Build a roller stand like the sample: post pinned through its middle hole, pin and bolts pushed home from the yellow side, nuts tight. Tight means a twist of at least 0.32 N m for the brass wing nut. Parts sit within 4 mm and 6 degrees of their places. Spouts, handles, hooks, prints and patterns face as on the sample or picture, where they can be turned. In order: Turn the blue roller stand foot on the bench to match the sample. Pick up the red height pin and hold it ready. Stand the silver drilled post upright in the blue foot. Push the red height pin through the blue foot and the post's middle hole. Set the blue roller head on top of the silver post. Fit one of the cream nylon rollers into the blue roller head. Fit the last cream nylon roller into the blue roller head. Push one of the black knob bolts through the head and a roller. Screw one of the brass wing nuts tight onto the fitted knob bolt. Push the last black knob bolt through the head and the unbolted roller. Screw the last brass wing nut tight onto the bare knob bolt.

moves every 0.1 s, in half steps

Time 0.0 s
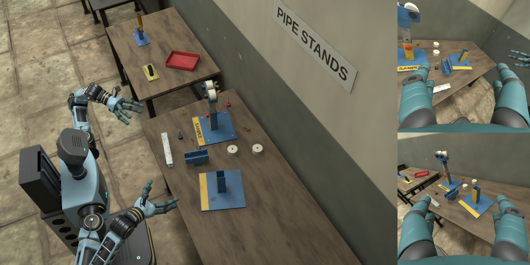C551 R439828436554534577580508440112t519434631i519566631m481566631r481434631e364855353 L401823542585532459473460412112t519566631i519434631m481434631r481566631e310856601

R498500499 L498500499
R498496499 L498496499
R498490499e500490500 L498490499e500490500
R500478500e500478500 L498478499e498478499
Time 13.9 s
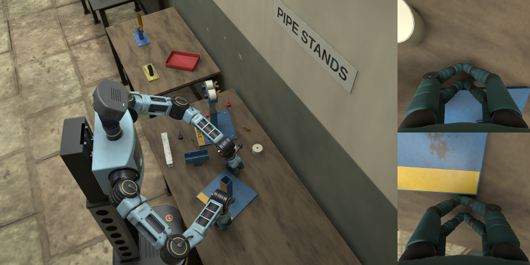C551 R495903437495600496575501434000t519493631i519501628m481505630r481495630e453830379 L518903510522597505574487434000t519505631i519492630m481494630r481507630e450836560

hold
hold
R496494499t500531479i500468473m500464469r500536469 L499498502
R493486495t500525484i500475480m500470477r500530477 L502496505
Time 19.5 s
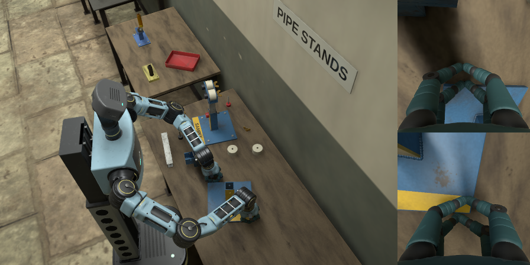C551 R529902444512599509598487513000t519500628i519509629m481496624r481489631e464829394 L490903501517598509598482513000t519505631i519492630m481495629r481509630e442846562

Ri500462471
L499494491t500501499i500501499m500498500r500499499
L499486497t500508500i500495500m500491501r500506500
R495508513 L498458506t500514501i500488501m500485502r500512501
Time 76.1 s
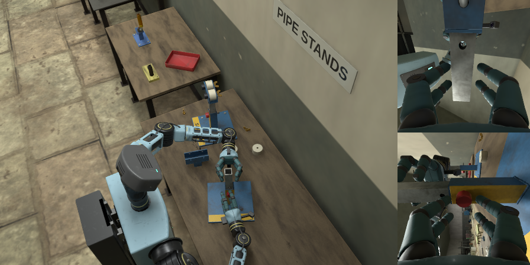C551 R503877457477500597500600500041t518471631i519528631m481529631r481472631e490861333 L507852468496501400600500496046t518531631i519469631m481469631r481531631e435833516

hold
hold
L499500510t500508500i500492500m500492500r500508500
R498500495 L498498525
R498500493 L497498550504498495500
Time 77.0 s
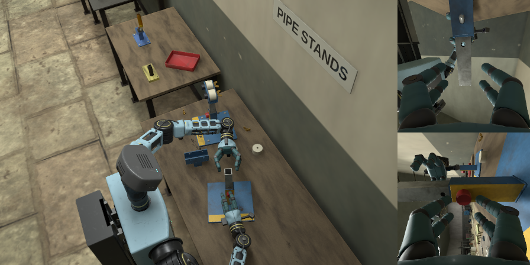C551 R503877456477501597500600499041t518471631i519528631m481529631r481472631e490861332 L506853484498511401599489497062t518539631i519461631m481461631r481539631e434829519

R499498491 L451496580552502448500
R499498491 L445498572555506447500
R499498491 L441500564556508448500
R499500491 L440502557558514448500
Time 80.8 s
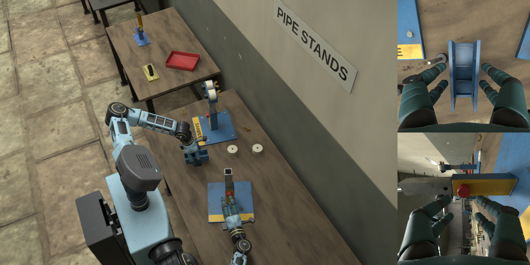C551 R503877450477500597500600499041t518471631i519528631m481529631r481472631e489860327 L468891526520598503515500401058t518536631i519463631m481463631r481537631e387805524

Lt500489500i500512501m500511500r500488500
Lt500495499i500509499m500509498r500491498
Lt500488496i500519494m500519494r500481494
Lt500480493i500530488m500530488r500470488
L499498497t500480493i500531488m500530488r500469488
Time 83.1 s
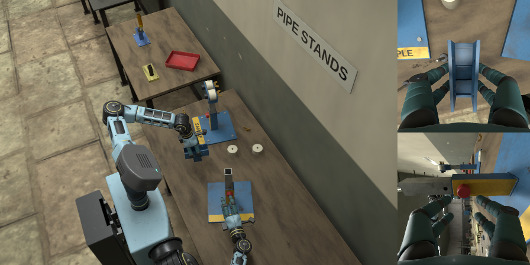C551 R503877450477500597500600499041t518471631i519528631m481529631r481472631e489860327 L469875525521598498514495401039t518527630i519472631m481473631r481528631e384802523

L525356460475510493500
L533360448473512493500
L539366437475512493500
L543372430477512492500
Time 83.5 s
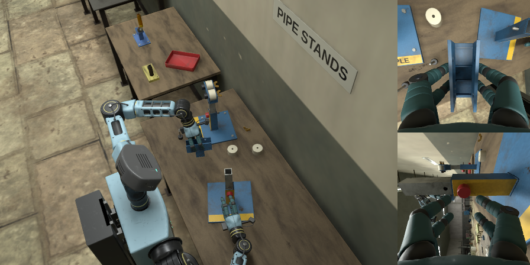C551 R503877450477500597500600499041t518471631i519528631m481529631r481472631e489860327 L475853516524595482507480402039t518527630i519472631m481473631r481528631e384800523

L548376424483512494500
L552378419487510493500e575524522
Re506496500 L554382413493508495500e592520522
L555386409499508496500
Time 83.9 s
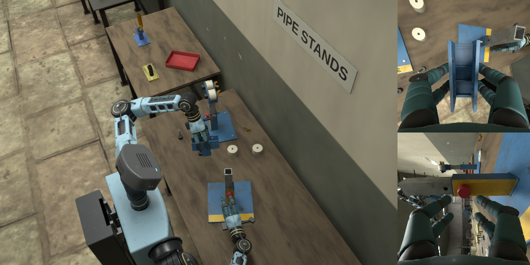C551 R503877450477501597500600499041t518471631i519528631m481529631r481472631e489859327 L483833502526593475501473404039t518527630i519472631m481473631r481528631e395804527

L556392405505506498500
L559396404511506500500
L561402398517504500500
L565412393521502501500e653456473
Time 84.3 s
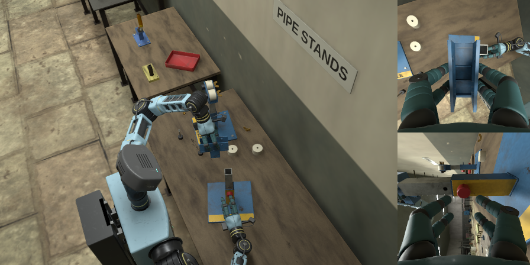C551 R503877450477501597500600499041t518471631i519528631m481529631r481472631e489859327 L494816487525595481498481402039t518527630i519472631m481473631r481528631e419804528

L565436387525500500500e637430459
L564466391529500502500e617422450
L550510412527500503500e588450455
L534548438521498501500e557486469
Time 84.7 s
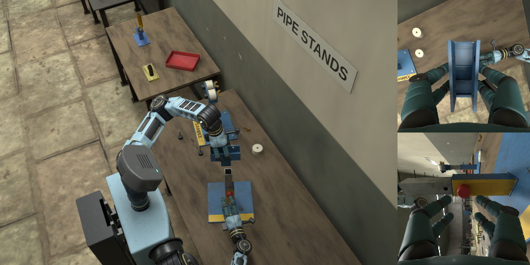C551 R503877450477500597500600500041t518471631i519528631m481529631r481472631e489859327 L505813470523597496498497400039t518527630i519472631m481473631r481528631e441793520

L518560468513498500500e528510487
L505552487e506516500
L497530497
hold
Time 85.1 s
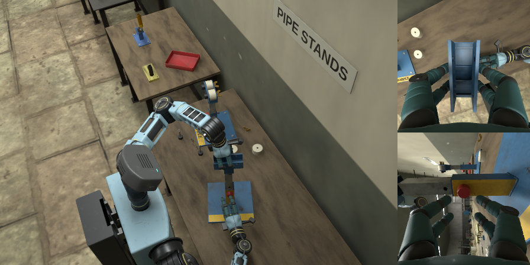C551 R503877450477500597500600499041t518471631i519528631m481529631r481472631e489859327 L506821467523597501499501400039t518527630i519472631m481473631r481528631e444794518

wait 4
Lt500481494i500531487
hold
L496496499
hold
hold
L496494499
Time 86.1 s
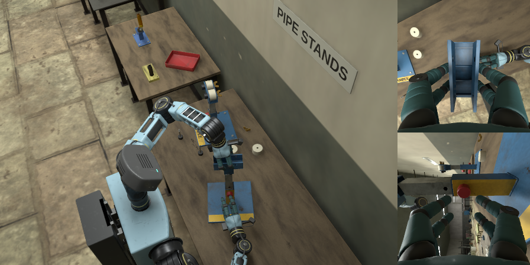C551 R503877450477500597500600500041t518471631i519528631m481529631r481472631e489859327 L506822467523597500499500400039t518527630i519473631m481473631r481528631e444795519

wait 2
L496498499
L496502499
L494508498
L494510500499500502500
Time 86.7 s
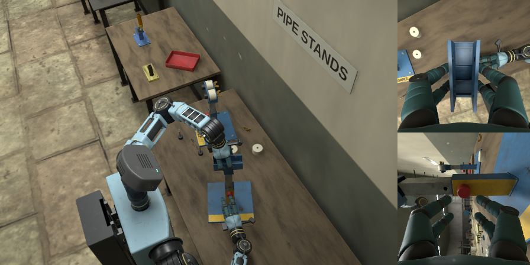C551 R503877450477500597500600500041t518471631i519528631m481529631r481472631e489859327 L506823467523597500499500400039t518527630i519473631m481473631r481528631e444795519

L494512500
L496510499
L496506499
L499502497
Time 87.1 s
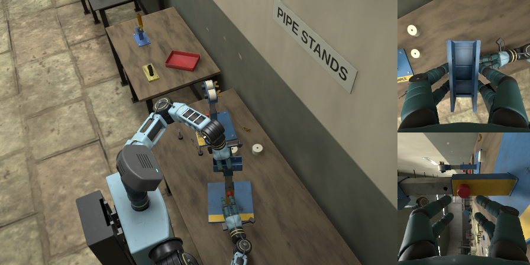C551 R503877450477500597500600500041t518471631i519528631m481529631r481472631e489859327 L506826467522598500499500400039t518527630i519473631m481473631r481528631e443797519

hold
hold
L496496499
hold
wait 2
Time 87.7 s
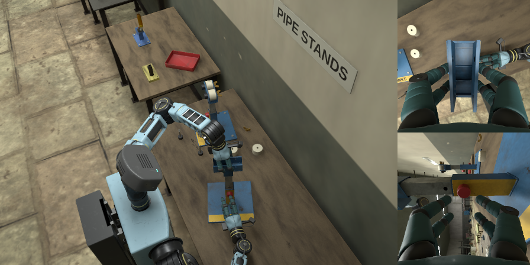C551 R503877450477500597500600500041t518471631i519528631m481529631r481472631e489859327 L506826467522598500499500400039t518527630i519473631m481473631r481528631e443797519

L496506499
L499518497
L499530497
L498536499
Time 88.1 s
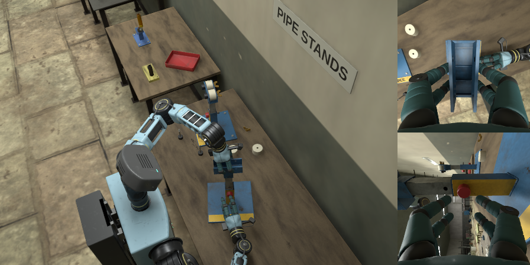C551 R503877450477500597500600500041t518471631i519528631m481529631r481472631e489859327 L506830467522598500499500400039t518527630i519473631m481473631r481528631e443798520

L496528499
L496518499
hold
hold
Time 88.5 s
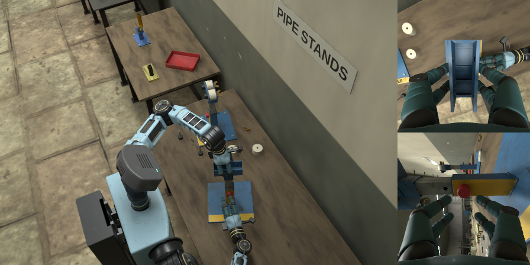C551 R503877450477500597500600500041t518471631i519528631m481529631r481472631e489859327 L506834467522598500499500400039t518527630i519473631m481473631r481528631e442800520

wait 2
L498500499t500490498i500517495m500516496r500484496
Lt500500501i500499500m500499500r500499500
Lt500502500i500498500m500498500r500502500
Lt500504500i500496500m500496500r500504500
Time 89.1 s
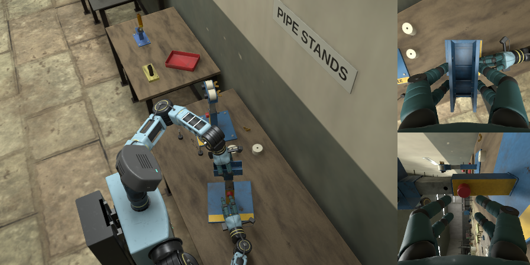C551 R503877450477500597500600500041t518471631i519528631m481529631r481472631e489859327 L506834467522598500499500400043t518529631i519470631m481470631r481530631e442800520

Lt500507500i500493500m500493500r500508500
Lt500507500i500493500m500493500
Lt500504500i500495500m500495500
Li500498500m500498500r500502500
hold
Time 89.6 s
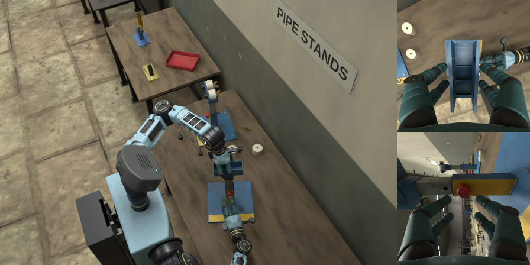C551 R503877450477500597500600500041t518471631i519528631m481529631r481472631e489859327 L506834468522598500499500400056t518536631i519464631m481464631r481536631e442801520

hold
L499486497t500506500i500495500m500494500r500505500
L499470497498500499500
L504446499495500496500
L513426500489500494500m500498500
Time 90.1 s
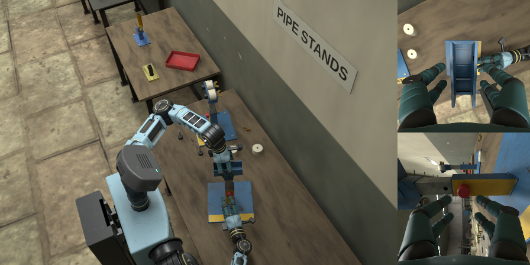C551 R503877450477500597500600500041t518471631i519528631m481529631r481472631e489859327 L506831467522598499499500400065t518541631i519460631m481459631r481540631e442799520

L530414504477498488500
L549416513463496479500r500501500
L563440533456492470500
L565468557454486461500
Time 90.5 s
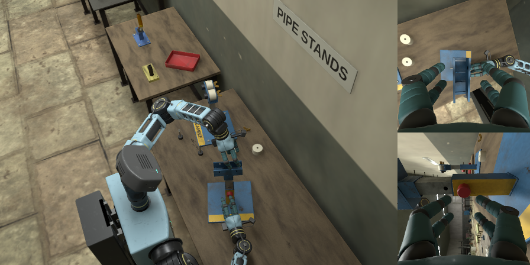C551 R503877450477500597500600500041t518471631i519528631m481529631r481472631e489859327 L512818468530594485500485401067t518542631i519459631m481458631r481541631e441798521

L558504584462480457500
L546534605471476456500
L527560617483474458500
L510578622494474462500
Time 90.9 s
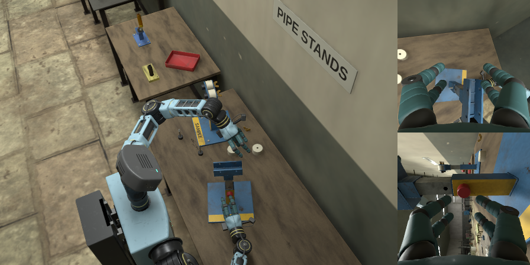C551 R503877450477501597500600499041t518471631i519528631m481529631r481472631e489859327 L523820485556577471505462408067t518542631i519459631m481458631r481542631e426806526

L494588621505476468500
L482596617512478472500
L472598611517480476500
L465602606522484480500
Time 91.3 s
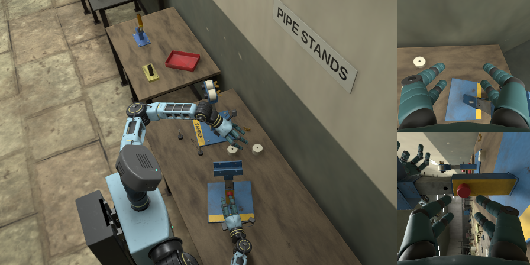C551 R503877450477501597500600499041t518471631i519528631m481529631r481472631e489859327 L522835506572567482510464407067t518542631i519459631m481458631r481542631e408810528

L459604600525486483500
L456606595529488485500
L456610590530492487500
L455614586532494488500
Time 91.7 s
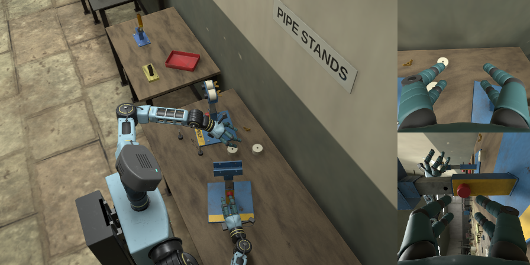C551 R503877450477501597500600499041t518471631i519528631m481529631r481472631e489859327 L516853523579561497514477404067t518542631i519459631m481458631r481542631e396810527

L460618579531496490500
L464622572530498492500
L476620557527500495500
L487612542522502497500
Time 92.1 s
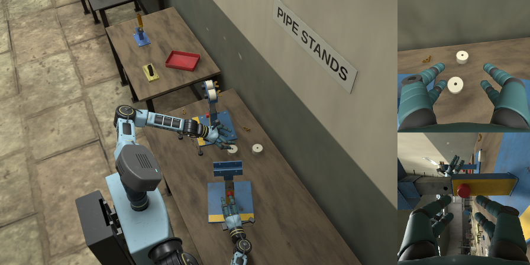C551 R503877450477501597500600499041t518471631i519528631m481529631r481472631e489859327 L510874537583556509515494401067t518542631i519459631m481458631r481542631e394813526

L500588523
L506558513507500498500
R499500497500500500500 L507530505
L504512499502498501500
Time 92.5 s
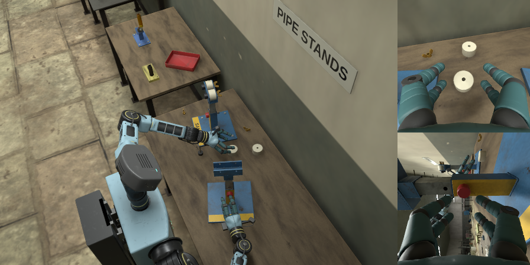C551 R503877450477501597500600499041t518471631i519528631m481529631r481472631e489859327 L510887540583554511514500401067t518542631i519459631m481458631r481542631e397820525

hold
R499498497
hold
hold
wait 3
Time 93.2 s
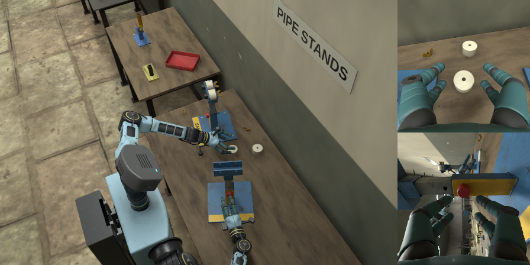C551 R503877450477501597500600499041t518471631i519528631m481529631r481472631e489859327 L511887540583555512514500401067t518542631i519459631m481458631r481542631e398821525

L501496496
hold
hold
L499498497
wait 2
L501506498
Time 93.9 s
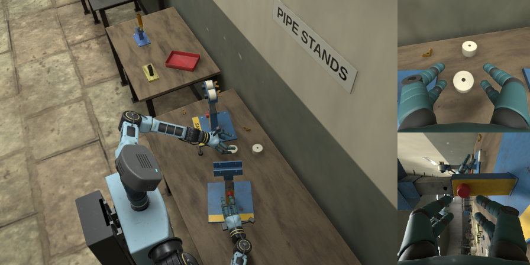C551 R503877450477501597500600499041t518471631i519528631m481529631r481472631e489859327 L511887540583555512514500401067t518542631i519459631m481458631r481542631e398821525

L504514499
L509526499501500498500
L513536500e516540491
L515542501e519546488
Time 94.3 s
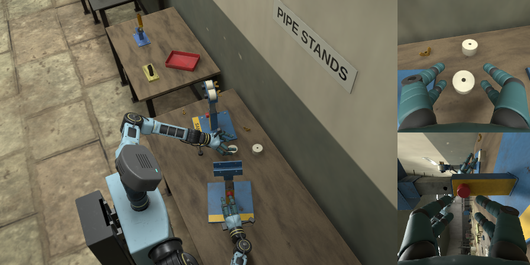C551 R503877450477501597500600499041t518471631i519528631m481529631r481472631e489859327 L512891540583554512514500401067t518542631i519459631m481458631r481542631e400824525

L516540502e522544486
L515534501
L513528500
L507520498
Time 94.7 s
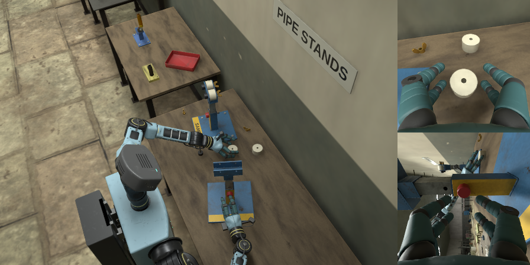C551 R503877450477501597500600499041t518471631i519528631m481529631r481472631e489859327 L515897541583554512514500401067t518542631i519459631m481458631r481542631e403830523

L504512499
hold
hold
hold
Lt500493500i500506500m500506500r500494500
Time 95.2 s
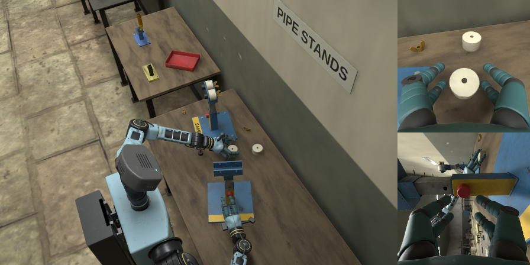C551 R503877450477501597500600499041t518471631i519528631m481529631r481472631e489859327 L516899541583554512514500401067t518542631i519459631m481458631r481542631e404832522

Lt500498500i500503500m500502500r500498500
Lt500494500i500510500m500510500r500491500
Lt500495500i500505500m500505500r500495500
Li500505500m500505500r500495500
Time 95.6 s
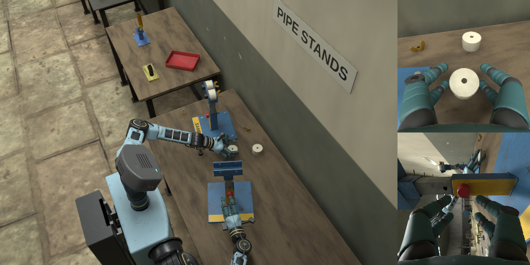C551 R503877450477501597500600499041t518471631i519528631m481529631r481472631e489859327 L516899541583554512514500401053t518536631i519466631m481465631r481535631e404832522

Lt500495500i500504500m500505500r500495500
Lt500498500i500504500
Lt500494499i500511498m500511498r500488498
Lt500490498i500517496m500519496r500481496
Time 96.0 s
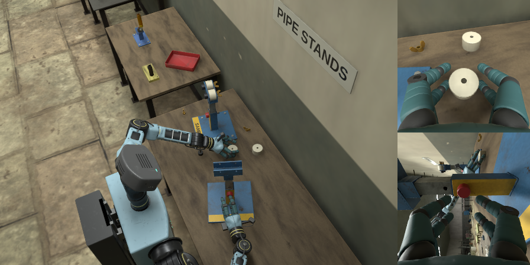C551 R503877450477501597500600499041t518471631i519528631m481529631r481472631e489859327 L516899541583554512514500401043t518531631i519471631m481468631r481533631e404832522

Lt500489498i500517496m500521495r500479495
Lt500503501i500493502m500502500r500497500
Lm500502500
Lm500503500r500496500
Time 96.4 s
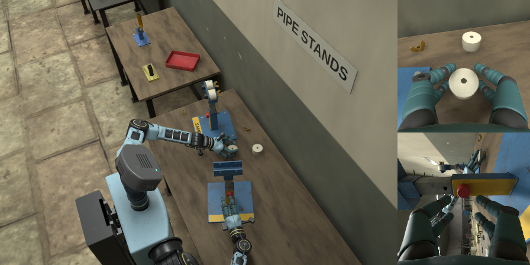C551 R503877450477501597500600499041t518471631i519528631m481529631r481472631e489859327 L516899541583554512514500401036t518528631i519476630m481467631r481533631e404832522

hold
Li500498500m500505500r500494499
Lm500506500
Lr500493499
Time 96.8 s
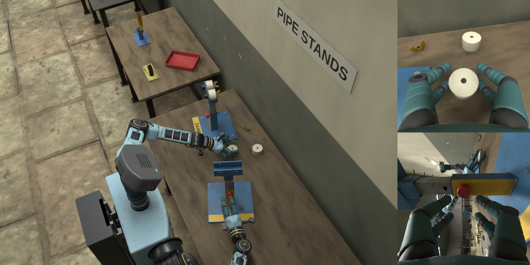C551 R503877450477501597500600499041t518471631i519528631m481529631r481472631e489859327 L516899541583554512514500401043t518530631i519470631m481467632r481533631e404832522

L499494497m500507499
L499484497r500492499
L501460496498498499500m500508499
L505428498494494500500
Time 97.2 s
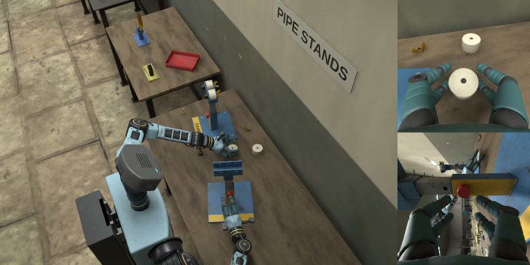C551 R503877450477501597500600499041t518471631i519528631m481529631r481472631e489859327 L516897541583554512515500401043t518530631i519470631m481467632r481532631e404830523

L516400497480484502500m500509498r500491499
L530380494465472505500
L543370485447462507500m500510498r500490498
L554368474433454508500
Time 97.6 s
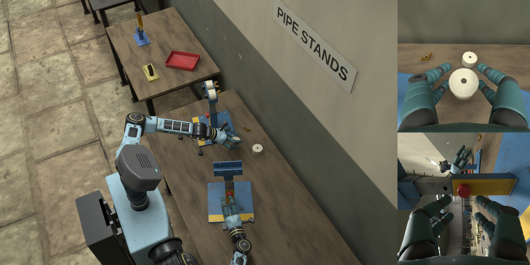C551 R503877450477501597500600499041t518471631i519528631m481529631r481472631e489859327 L520879541580558514529483406044t518530631i519470631m481468631r481533631e404823525

L556372460426452510500m500510498r500489498
L555378447421452513500m500511498r500489498
L549382432422456517500r500488498
L543388420422460522500m500512498
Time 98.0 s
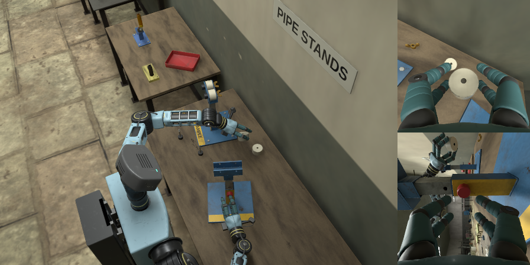C551 R503877450477501597500600499041t518471631i519528631m481529631r481472631e489859327 L530858533572569507555449434044t518530631i519470631m481468631r481532631e413822526

L535394406425464527500r500487498
L527398399429470528500m500513498
L516404393432476531500
L507406390437480533500r500486497
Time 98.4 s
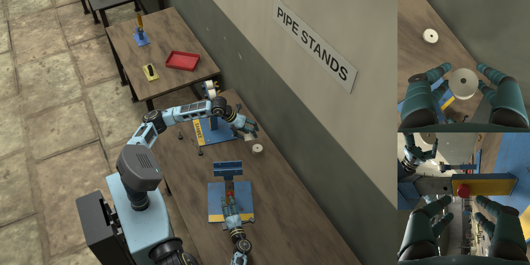C551 R503877450477501597500600499041t518471631i519528631m481529631r481472631e489859327 L535841516561578487574438472044t518530631i519470631m481468631r481532631e428820524

L495412388442484537500m500514497
L483414386447488541500m500515497
L469420388453494543500r500486497
L459424388460498547500m500516497r500485497
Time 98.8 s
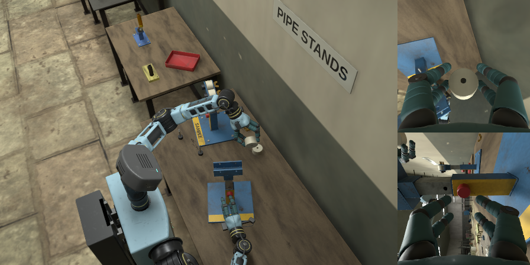C551 R503877450477501597500600499041t518471631i519528631m481529631r481472631e489859327 L532826497544583465588452497044t518530631i519470631m481468631r481532631e440815520

L445436390466500549500
L431448393471504553500m500517497
L427472405478506552500r500484497e526480486
L431498425485508543500m500517496e510486495
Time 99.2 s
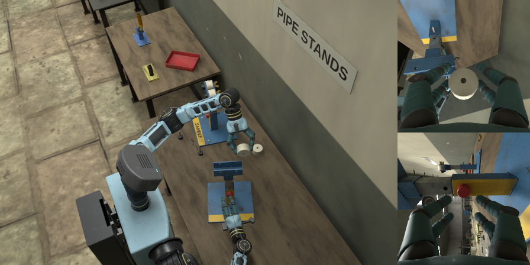C551 R503877450477501597500600499041t518471631i519528631m481529631r481472631e489859327 L522816478518584450598480502044t518530631i519470631m481468631r481532631e447810517

L448522448491506533500m500518496e497498501
L468534472r500483496
L485534488m500518496
Lm500519496r500482496
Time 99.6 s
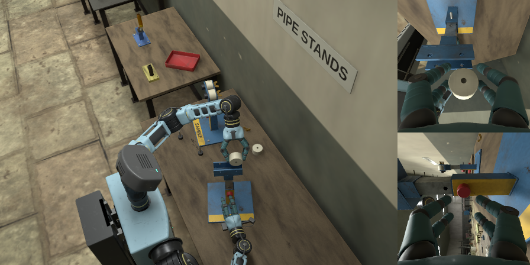C551 R503877450477501597500600499041t518471631i519528631m481529631r481472631e489859327 L515821471505584446600494500044t518530631i519470631m481468631r481532631e446811517

hold
hold
Lm500520495r500481496
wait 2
Lm500521495r500480495
hold
L497500501r500479495
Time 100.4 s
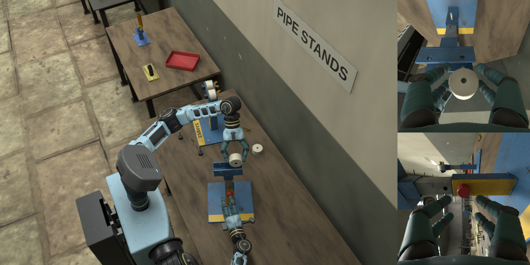C551 R503877450477501597500600499041t518471631i519528631m481529631r481472631e489859327 L515822472505584446600494500044t518530631i519470631m481468631r481532631e446811517

Lm500522495
hold
Lr500478495
Lm500522494
Lm500523494r500478494
Lr500477494
L497502497502500501500
L497506497m500524494
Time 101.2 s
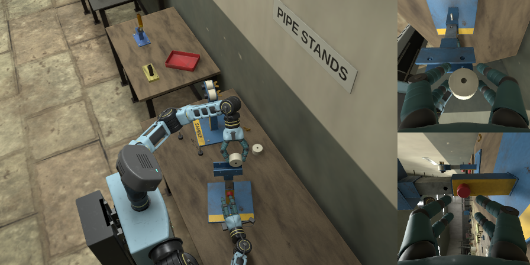C551 R503877450477501597500600499041t518471631i519528631m481529631r481472631e489859327 L514822472505584446600494500044t518530631i519470631m481469631r481532631e446811518

L497510497r500476494
L497514497
L498514499r500476493
L498514499m500525493r500475493
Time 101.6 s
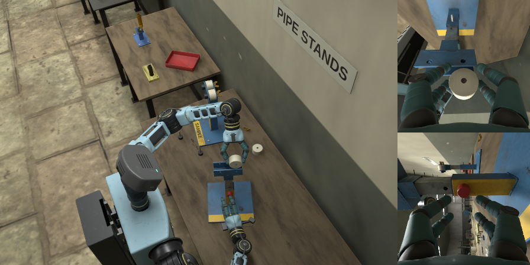C551 R503877450477501597500600499041t518471631i519528631m481529631r481472631e489859327 L514824472504584446600495500043t518530631i519471631m481469631r481532631e445812518

L498512499
L499510497
L499504497500500500500r500474493
L499500497i500499500
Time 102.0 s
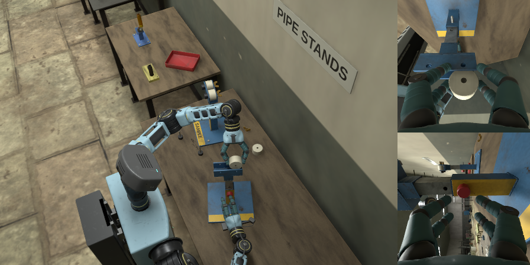C551 R503877450477501597500600499041t518471631i519528631m481529631r481472631e489859327 L514826472504584446600495500043t518530631i519471631m481469631r481532631e445813518

Lm500526492r500474492
Lr500473492
hold
Lm500527492
L497504497
L497516497r500472491
L496528499
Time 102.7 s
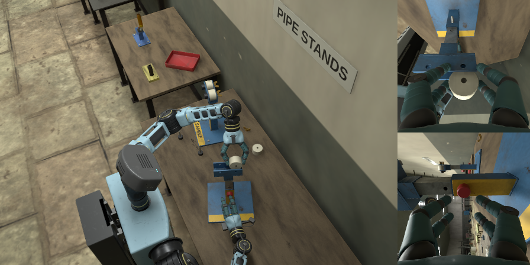C551 R503877450477501597500600499041t518471631i519528631m481529631r481472631e489859327 L514827472504584447600495500044t518530631i519470631m481469631r481532631e445813518

L498536499i500499501
L499534497m500528492r500471491
L499524497
L499514497
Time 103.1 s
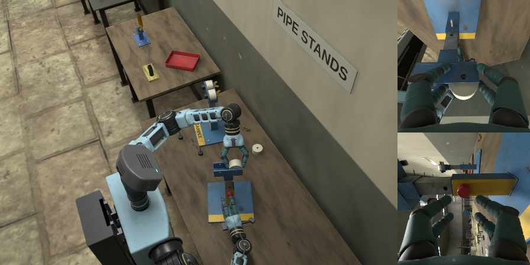C551 R503877450477501597500600499041t518471631i519528631m481529631r481472631e489859327 L514833472504584447600495500044t518530631i519470631m481469631r481531631e444816518

Lm500529491
Lr500470490
hold
hold
Lt500508500i500491500m500521494r500478494
